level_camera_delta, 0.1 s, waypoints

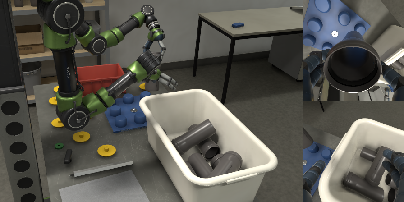R 82 703 1370, 56 69 46, 72 -14 -67, 108, tips 0 -63 145, 12 62 146, -12 62 147. L 39 711 1684, -4 93 -36, 77 -20 -61, 75, tips 0 46 145, 12 -47 147, -12 -46 147. Base. Camera 1038, 2 50 86, 100 -4 0

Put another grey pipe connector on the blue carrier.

R560570453496523532501t500500500i500500500m500500500 L471564581534498497485t500471495i500525497m500524497 B499501500
